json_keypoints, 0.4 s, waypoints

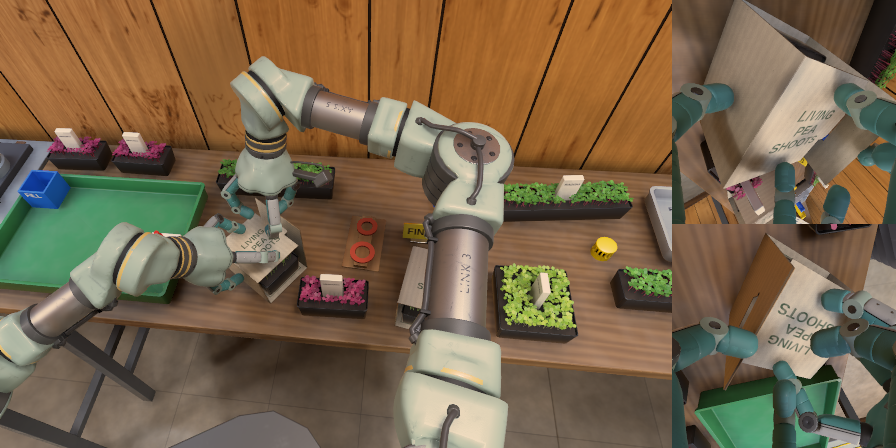R 521 -206 132, -10 21 -97, -41 88 24, 41, tips 0 -28 132, 25 14 133, -25 15 133. L 498 -159 88, 27 -59 -76, 95 2 32, 82, tips 0 49 147, 42 -24 147, -43 -24 147. Base. Camera 43 -161 759, 55 -19 -82, -40 -91 -5
{"right": {"points": [533.1, -231.3, 248.4, 533.6, -232.7, 124.5, 508.7, -178.5, 139.0], "thumb": [0.0, -28.5, 132.5], "index": [25.0, 14.2, 132.7], "middle": [-24.8, 14.7, 132.7]}, "left": {"points": [465.9, -88.3, 179.7, 546.5, -157.8, 104.5, 450.2, -159.6, 71.8], "thumb": [0.0, 48.7, 146.9], "index": [42.0, -24.4, 146.9], "middle": [-43.1, -23.9, 146.9]}, "base": [0.0, 0.0, 0.000]}

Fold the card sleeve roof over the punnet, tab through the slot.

{"right": {"points": [533.4, -231.6, 245.1, 533.8, -233.4, 121.0, 507.9, -177.3, 136.4], "thumb": [0.0, -31.7, 134.6], "index": [25.0, 14.1, 132.4], "middle": [-25.6, 14.1, 132.9]}, "left": {"points": [466.6, -88.5, 174.8, 546.3, -157.8, 99.2, 452.2, -159.6, 67.0], "thumb": [0.0, 48.7, 147.0], "index": [41.2, -24.1, 147.1], "middle": [-39.4, -24.9, 146.4]}, "base": [-0.1, -0.1, 0.000]}
